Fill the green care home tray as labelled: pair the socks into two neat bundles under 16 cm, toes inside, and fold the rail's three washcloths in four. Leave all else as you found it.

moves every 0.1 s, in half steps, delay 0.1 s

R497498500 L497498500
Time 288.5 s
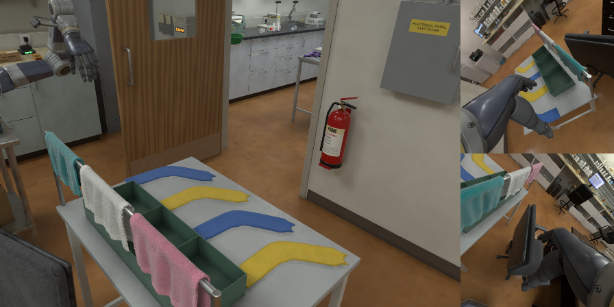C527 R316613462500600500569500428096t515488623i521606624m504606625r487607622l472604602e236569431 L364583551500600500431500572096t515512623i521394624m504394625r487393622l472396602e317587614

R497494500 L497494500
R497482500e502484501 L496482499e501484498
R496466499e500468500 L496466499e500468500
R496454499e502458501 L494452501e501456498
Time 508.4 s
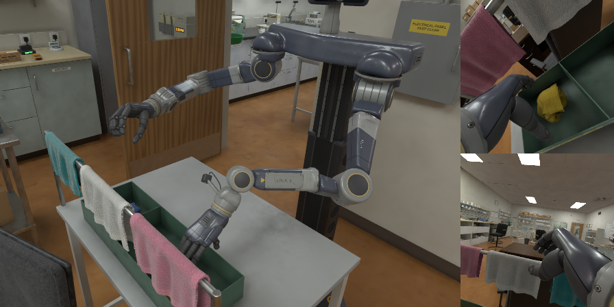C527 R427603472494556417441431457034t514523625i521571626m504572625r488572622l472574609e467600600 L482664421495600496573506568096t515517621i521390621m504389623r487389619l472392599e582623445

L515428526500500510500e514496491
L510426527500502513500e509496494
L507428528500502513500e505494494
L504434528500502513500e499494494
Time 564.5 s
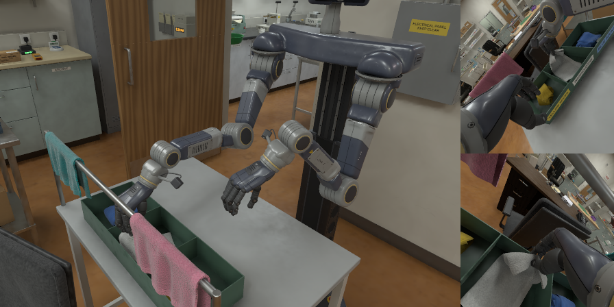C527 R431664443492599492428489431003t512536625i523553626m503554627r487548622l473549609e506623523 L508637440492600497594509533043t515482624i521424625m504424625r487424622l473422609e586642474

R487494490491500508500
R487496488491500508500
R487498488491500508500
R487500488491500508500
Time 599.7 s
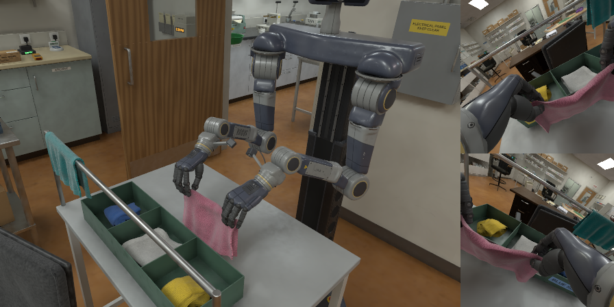C527 R469655480495594466430473434003t516535624i522553626m504553625r488554621l473555609e534649568 L500655447466594496569528566002t516464624i522447626m504446626r488448621l473451609e602649493

hold
hold
hold
R501498498 L503498500
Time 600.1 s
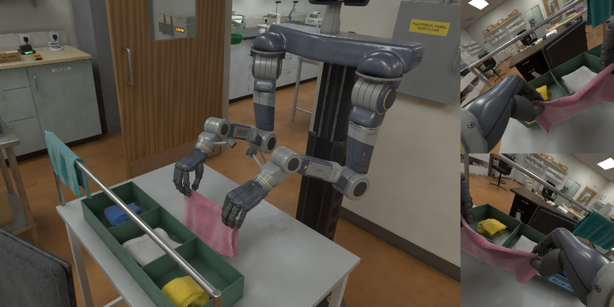C527 R469655480495594466430473434003t516535624i522553626m504553625r488554621l473555609e534649568 L500655447466594496569528567002t516464624i522447626m504446626r488448621l473451609e602649493

hold
hold
L502500501
hold
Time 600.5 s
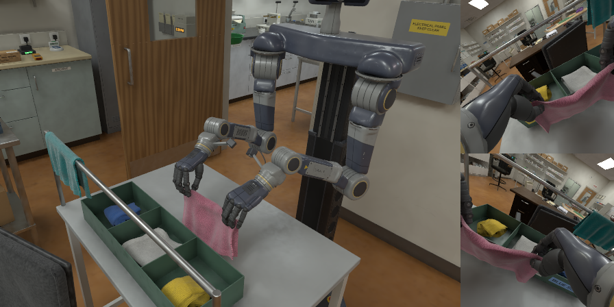C527 R469655479495594466430473434003t516535624i522553626m504553625r488554621l473555609e534649568 L501655447466594496569528567002t516464624i522447626m504446626r488448621l473451609e602649493

hold
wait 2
R502502501 L502502501
R502506504 L503506502
R504514505 L506512502
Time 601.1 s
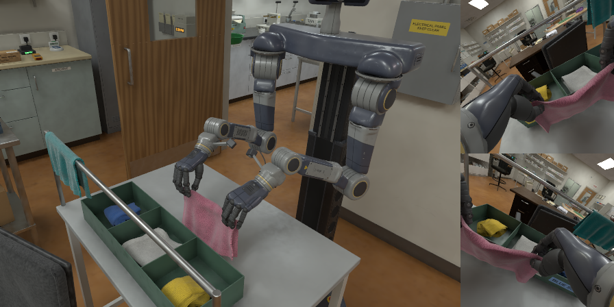C527 R469655479495594466430473434003t516535624i522553626m504553625r488554621l473555609e534649568 L501655447466594496569528567002t516464624i522447626m504446626r488448621l473451609e602649493

R504520508 L509518504
R507526510 L512526507
R512530514499500502500 L514532511
R520532517 L518534516499500502500
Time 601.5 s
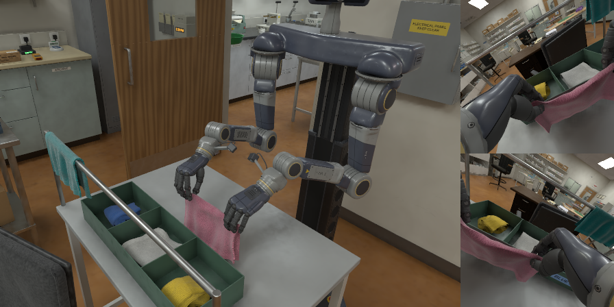C527 R470660481495594466430473434003t516535624i522553626m504553625r488554621l473555609e535649572 L502660447466594496569528566002t516464624i522447626m504446626r488448621l473451609e604649495

R523532522499500502500 L522532521
R524532525498500503500 L526530525498500503500
R526532525496500502500 L525532526498500503500
R526532525496500502500 L525532526496500502500
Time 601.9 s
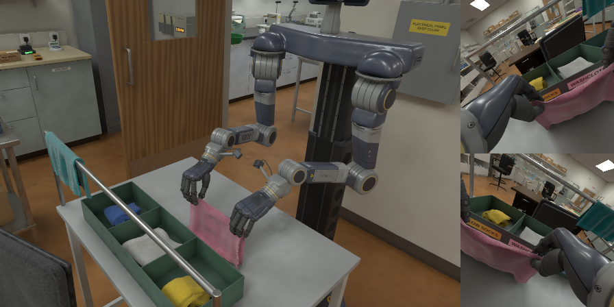C527 R474668485493593465431470434003t516535624i522553626m504553625r488554621l473555609e536648583 L507667452464593495569530566002t516464624i522447626m504446626r488448621l473451609e612648501

R525530524496500505500e497486558 L526532525495500504500
R526530525496500505500 L526530525496500505500
R528530526496500505500 L526530525498500503500
R527530528498500503500 L528530526496500505500
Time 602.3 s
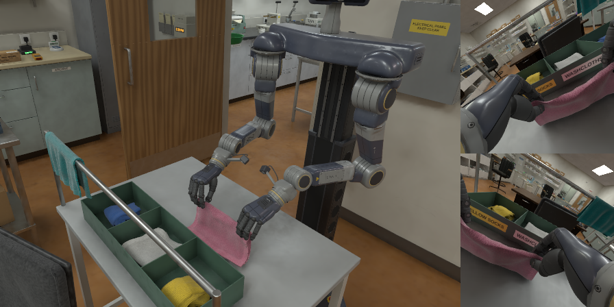C527 R480674491491592462432467435003t516535624i522553626m504553625r488554621l473555609e536645596 L512674457462592493568533565002t516463624i522447626m504446626r488448621l473451609e620646508

R528528526498500503500 L528530526496500505500
R528528526496500502500 L528528526498500503500
R528528526496500502500t501516495 L528528526496500502500
R530528527498500503500 L530526527496500502500
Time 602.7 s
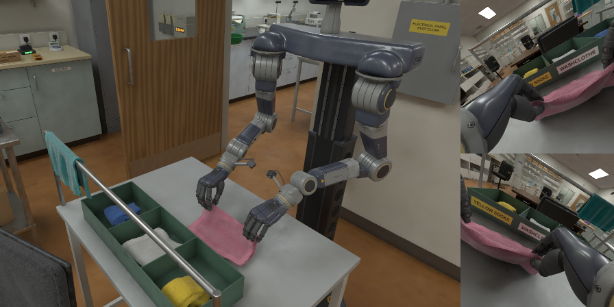C527 R485681496489591460433463436003t516535624i522553626m504553625r488554621l473555609e539641605 L518681463460591490567537564002t516463624i522447626m504446626r488448621l473451609e627643515

R531526528498500503500 L530526527498500503500
R531524528498500503500t501516494i498489496 L531524528498500503500
R530522530498500503500 L531522528498500503500
R528518529498500503500 L530518527498500503500
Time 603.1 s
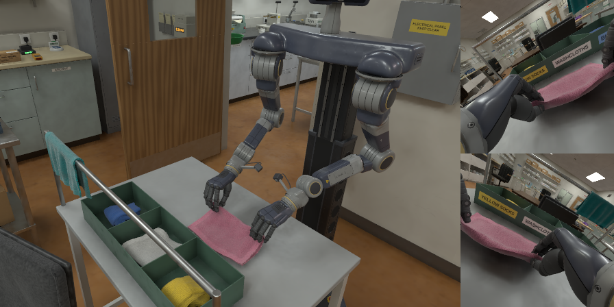C527 R492686502486590459434461436003t515536624i521554626m504553626r488554621l473555609e547638610 L524686469458590488566540564002t516463624i522447626m504446626r488448621l473451609e632639523

R528514526498498503500 L526514525498500503500
R524510521 L523510522
R518508516497500500500 L518508519499500502500
R513504510 L512504511
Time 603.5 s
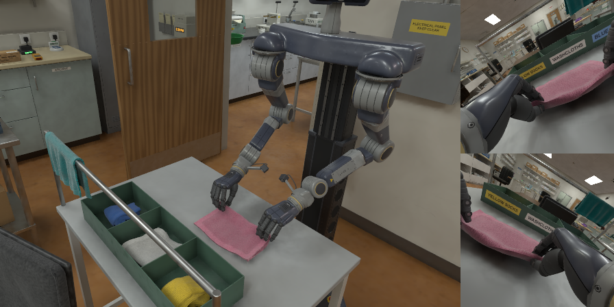C527 R497689507485589457435458437003t515535624i520553626m504553625r488554621l473555609e557633611 L530689474456589487565542563002t516463624i522447626m504446626r488448621l473451609e634633532

R508502506 L506502505
hold
hold
hold
hold
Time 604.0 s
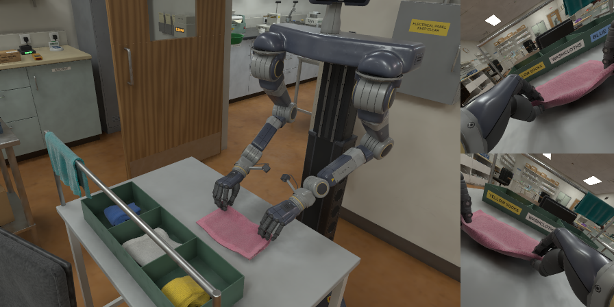C527 R498690508485589456435458437003t515535624i520554626m504553625r488554621l473555609e560632611 L531690475456589487565542563002t516463624i522447626m504446626r488448621l473451609e635632535

hold
R498500499 L500502500
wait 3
R502500501 L503498500
Rt501511497i501495498m500499499r500504501l499504501 Lt501489496i499506497m500501498r500496501l499495501
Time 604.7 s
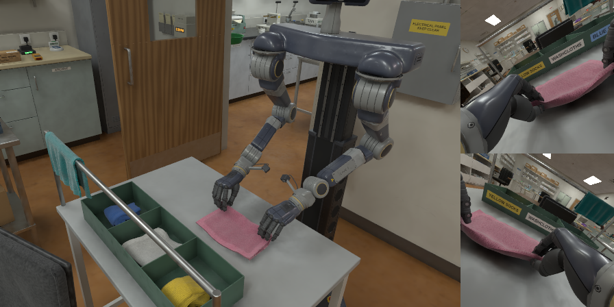C527 R498690508485589456435458437003t515535624i520554626m504553625r488554621l473555609e560632611 L531690475456589487565542563002t516463624i522447626m504446626r488448621l473451609e634632535

R503498502t500498500i501507500m500510500r500511501l499511501 L503498502t500503499i499491500m500491500r500488501l498487501
Rt500488501i501517501m500516500r500512500l500513500 Lt499513500i499482500m500486499r500483501l498479501
R502496501t500485501i500518500m500515500r500514500l500513499 L502498501t499516501i499483499m500484500r500487500l500481499
R500496503i500512499m500510500l500510499 L502498501m500490500r500491500
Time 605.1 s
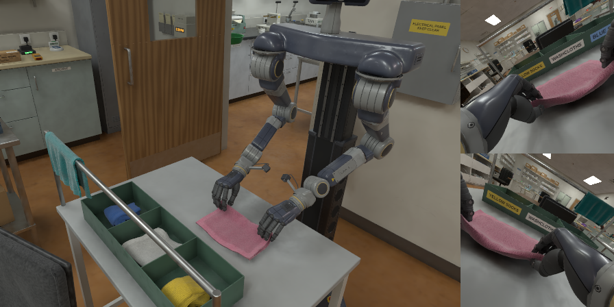C527 R498690508485589456435458437014t515533624i521561626m504562625r488563621l472564610e560632611 L531690475456589487565542563014t515467623i521438626m504438625r488437622l471439611e635631535

R502498504t500495500i500504499 L503498502i500497499l502494499
R503498502l500503500 L503496502t500501500
hold
R502498501 L502498501
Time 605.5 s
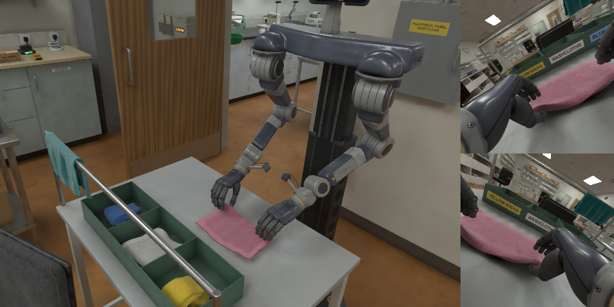C527 R499689509485589456435458437036t515522625i521572625m504572625r487572622l472574609e561631612 L532689475456589487565542563035t515479624i521428625m504428625r488428622l473426609e635631535

R503498502 L502498501
L502498501
R502498501 L502498501
hold
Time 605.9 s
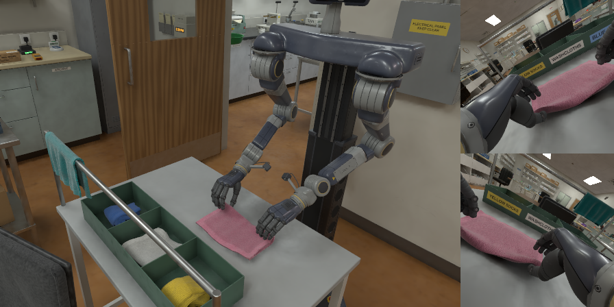C527 R499689509485589456435458437036t515521625i521572625m504572625r487573622l472575609e561631612 L532689476456589487565542563035t515478624i521428625m504428625r488428622l473426609e636631535

hold
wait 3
Re514500491
hold
hold
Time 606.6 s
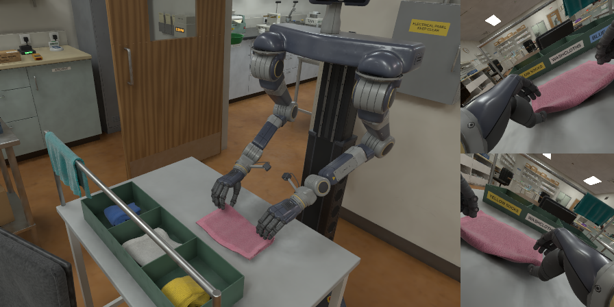C527 R499689509485589456434458437036t515521625i521572625m504572625r487573622l472575609e562631611 L532689476456589487565542563035t515478624i521428625m504428625r488428622l473426609e636631535

Re512498491
hold
hold
Re510500493
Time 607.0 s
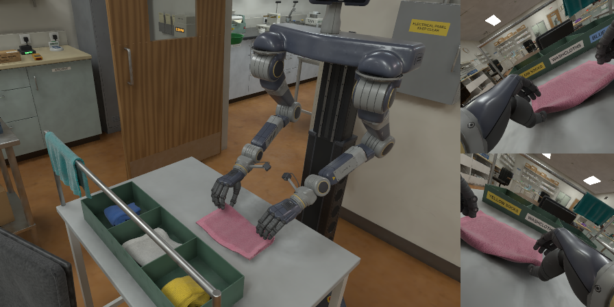C527 R499689509485589456434458437036t515521625i521572625m504572625r487573622l472575609e564631610 L532689476456589487565542563035t515478624i521428625m504428625r488428622l473426609e636631535

hold
hold
Re513498490
R500500500
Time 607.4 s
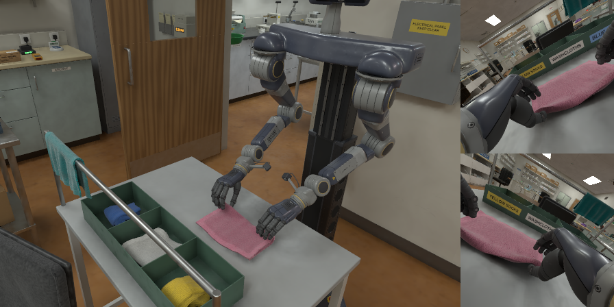C527 R499689509485589456435458437036t515521625i521572625m504572625r487573622l472575609e567631608 L532689476456589487565542563035t515478624i521428625m504428625r488428622l473426609e636631535

Re514498488
hold
Re516498485
Re524498478
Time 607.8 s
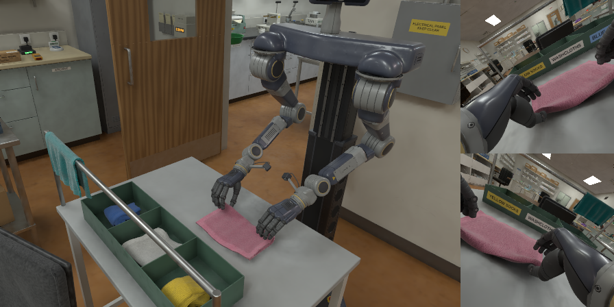C527 R499689509485589456434458437036t515521625i521572625m504572625r487573622l472575609e568630606 L532689476456589487565542563035t515478624i521428625m504428625r488428622l473426609e636631535

R500498500t500498500i500503500m500503500r500503500l500503500e525496476 Lt500504500i500496500m500496500r500496500l500496500
R502494501e518496483 L502496501
R502490501t500498500i500502500m500502500 L502490501
R500480503 L502482501
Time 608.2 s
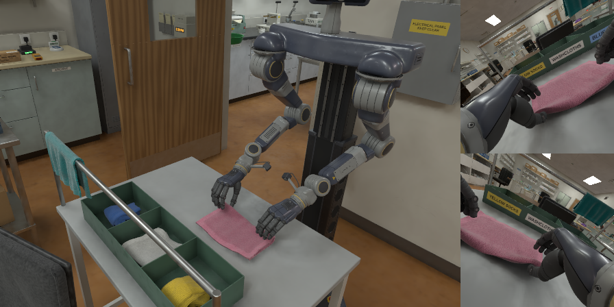C527 R499688509485589456434458437039t515520625i521574626m504575625r487575622l473577609e573630602 L532688476456589487565542563041t515481624i521425625m504425625r488425622l473423609e636631536

R500470503 L504474501
R500460503 L506464499
R499456502500498500500 L505456496
R496464502503492502500 L503454492500502497500
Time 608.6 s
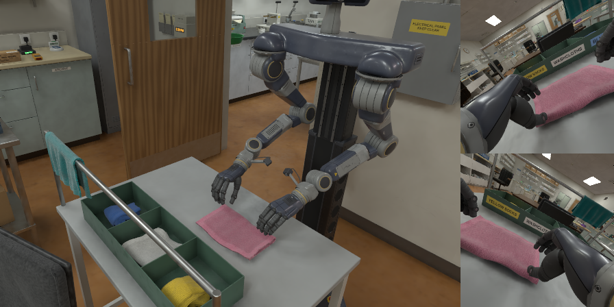C527 R499682510485589456435458437041t515519625i521575626m504575626r487575622l473577609e579627598 L533683476456589487565542563043t515482624i521424625m504424625r488424622l473422609e639630535

R496474502506484502500 L502456491499504494500
R490482500507474500500 L498458486500508493500
R486484499510468500500e463534490 L492460481503510490500
R484486498512466501500 L485462476503510490500
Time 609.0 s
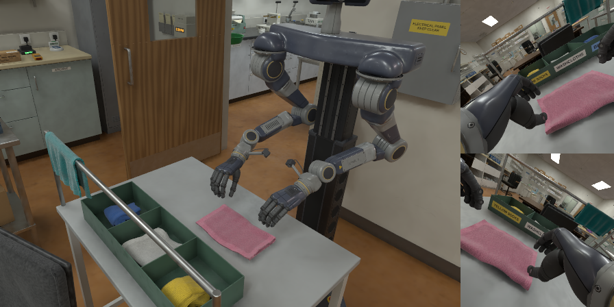C527 R498676510489590458443460428041t515519625i521575626m504575626r487575622l473577609e578629596 L533673474458590488569540561043t515482624i521424625m504424625r488424622l473422609e644631526

R482490497512468501500 L483464472501508488500
R482492494510466500500 L483466470500508490500
R482492494512466501500 L481468468500510490500
R483492492512466501500 L478468469501510488500
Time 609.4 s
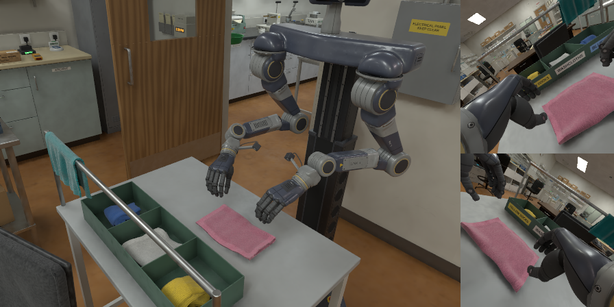C527 R495674509498593464464466413041t515519625i521575626m504575626r487576622l473577609e567637593 L530666468465593492576533556043t515482624i521424625m504424625r488424622l473422609e641638513

R486494492512468501500 L477468468503508490500
R488496493510468500500 L480468467502508491500
R490498493510466500500 L480470470500510490500
R493498492508466503500 L482468471500508490500
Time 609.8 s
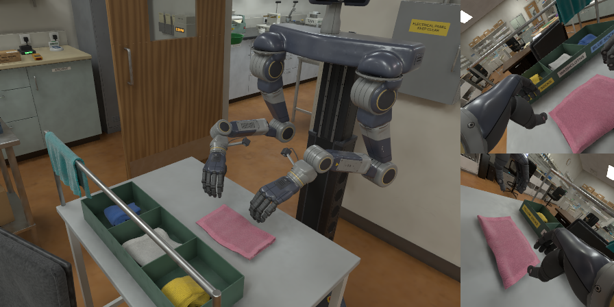C527 R491672508506596474490474404041t515519625i521575626m504575626r487576622l473577609e550646584 L525658460473596496583525550043t515482624i521424625m504424625r488424622l473422609e623646505

R494502495506466505500 L482468471499508492500
R496504495505466506500 L482468474498508493500
R496506495505466506500 L483468472498508493500
R495508494505468506500 L482468471499508492500
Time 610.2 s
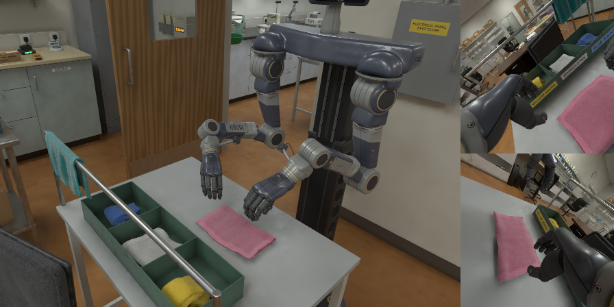C527 R490673507508598480513479403041t515519625i521575626m504575626r487576622l473577609e543648580 L521652454478598497587521545043t515482624i521424625m504424625r488424622l473422609e612648501

R495512494505468506500 L480470470499508492500
R498514493506466505500 L479470472498506493500
R498516493506466505500 L479470472498506493500
R498516496504468505500 L479470472499508492500
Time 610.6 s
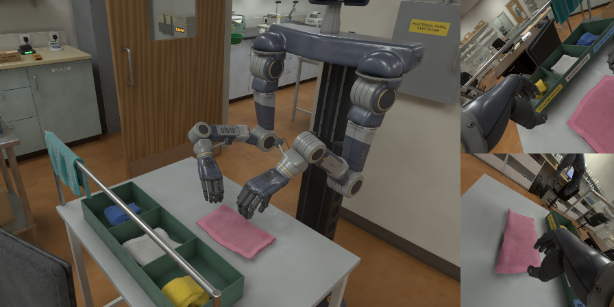C527 R489676505508599486538484409041t515519625i521575626m504575626r487576622l473577609e534649573 L517646448484599497590516540043t515482624i521424625m504424625r488424622l473422609e596648495

R500516497504470505500 L480472473500508493500
R501518496504472505500 L484476475499506494500
R501516496504476505500 L486480479498506496500
R500512497503482502500 L488484483498504496500
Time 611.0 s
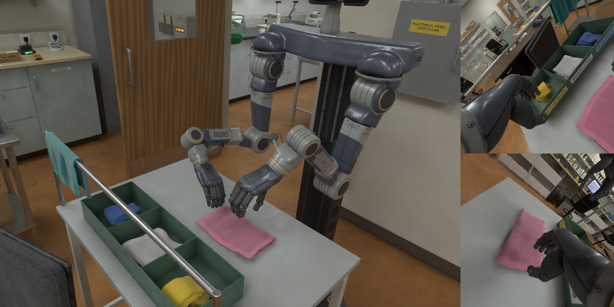C527 R488680504507599491560489421041t515519625i521575626m504575626r487576622l473577609e526648568 L512640441489599497593511534043t515482624i521424625m504424625r488424622l473422609e582644486

R501508498503486502500 L491486488500502497500
R501506498 L495490494498502499500
R503504500502496501500 L498496496
R502500501500498500500 L500498500500500500500
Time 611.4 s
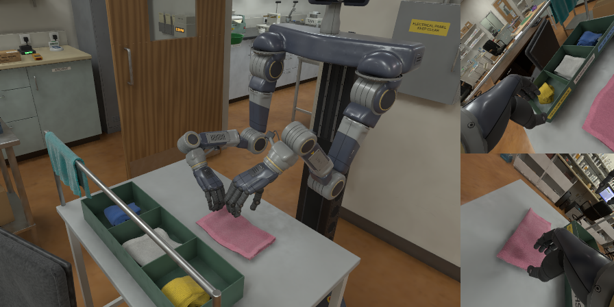C527 R488682503506600494567491426041t515519625i521575626m504575626r487576622l473577609e525648567 L510637439491600497594509532043t515482624i521424625m504424625r488424622l473422609e578643484

hold
hold
hold
hold
hold
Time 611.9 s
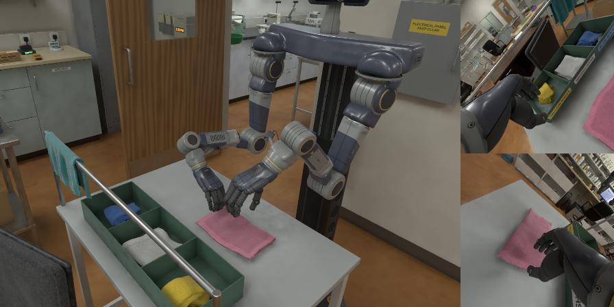C527 R488682503506600494568491427041t515519625i521575626m504575626r487576622l473577609e524648567 L510637438491600497594509532043t515482624i521424625m504424625r488424622l473422609e578643484

R503498502 L503498502
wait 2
R502500501
R502508501
R503516502
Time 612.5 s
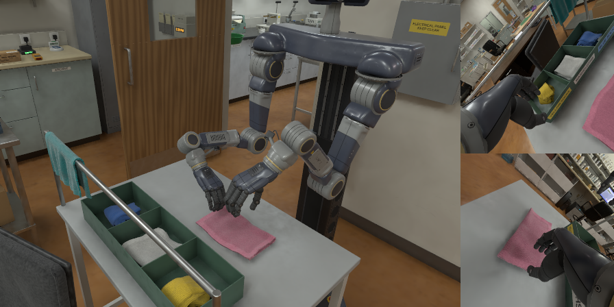C527 R488682504506600494568491427041t515519625i521575626m504575626r487576622l473577609e524648567 L510637439491600497594509532043t515482624i521424625m504424625r488424622l473422609e578643484

R503526502
R503532502
R504534501
R504534501
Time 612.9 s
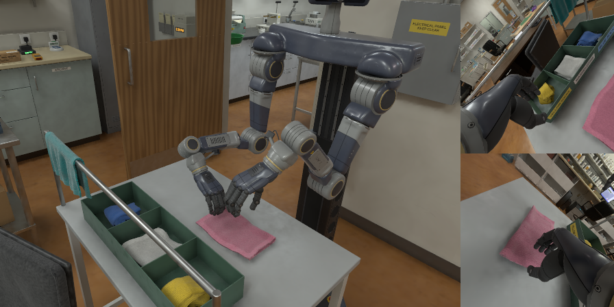C527 R489688504506600494568491427041t515519625i521575626m504575626r487576622l473577609e525648568 L510637439491600497594509532043t515482624i521424625m504424625r488424622l473422609e578643484

R502528501
R502520501
R500510500
hold
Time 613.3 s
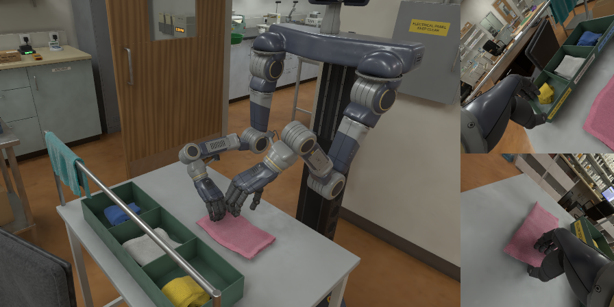C527 R489694504506600494568491427041t515519624i521575625m504575625r487575622l473577609e526648568 L510637439491600497594509532043t515482624i521424625m504424625r488424622l473422609e578642484

hold
hold
R503506500t500506500i500495500m500495500r500495500l500494500
hold
R506506499i500494500m500495500r500495500l500495500
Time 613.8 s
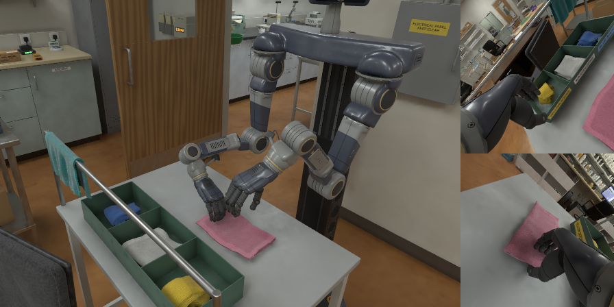C527 R489694504506600494568491427040t516519625i521574626m504574625r487574622l473576609e526648568 L510637439491600497594509532043t515482624i521424625m504424625r488424622l473422609e578643484

R506506499t499505500i500494500m500495500r500495500l500495500
R506506499t500505500i500494500m500495500r500495500l500495500
R506506499t500505500i500494500m500495500r500495500l500495500
R506506499t500506500i500493500m500495500r500495500l500495500
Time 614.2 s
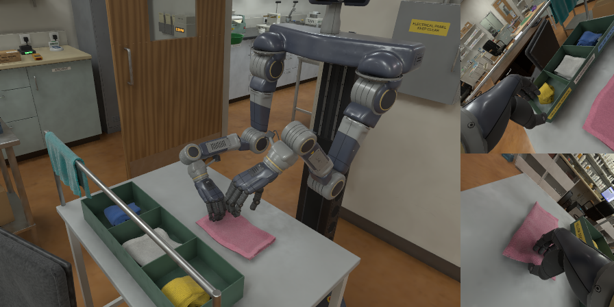C527 R490694503506600493568491427028t515525625i521568626m504568625r487567622l473568609e526648568 L510637438491600497594509532043t515482624i521424625m504424625r488424622l473422609e578643484

R504506501t500505499i500493499m500495500r500495500l500495500
R504506501t500505499i500492499m500495500r500495500l500495500
R504506501502500501500t500505500i500493499m500495500r500495500l500495500
R504504501m500495500r500495500l500495500
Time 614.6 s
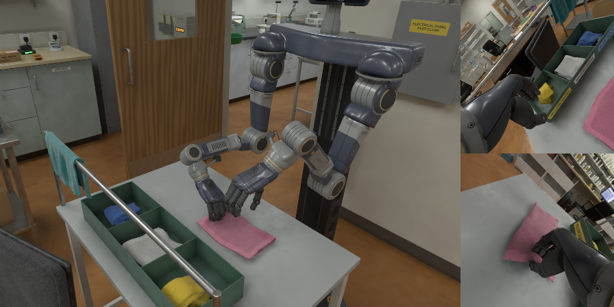C527 R491694502506600493568490427015t515531624i521562626m504562625r487561622l473561609e526648568 L510637438491600497594509532043t515482624i521424625m504424625r488424622l473422609e578643484

R504506501t500504500i499500499m500495500r500495500l500495500
R503506500t500507500m500495500r500495500l500495500
R503506500i500501500m500497500r500494500l500495500
R506506499i500501501m500500499r500494500l500495500
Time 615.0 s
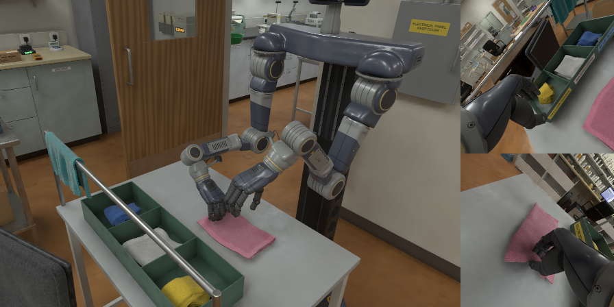C527 R491694501506600493568491427012t515533625i521560625m504559626r487555622l473556609e526648568 L510637439491600497594509532043t515482624i521424625m504424625r488424622l473422609e578643484

R506506499t500512496i500496499m500496499r500500499l500501500
R506506499t501521492i500491497m500494498r500501499l500502500
R507504498t502526490i500488496m500492498
hold
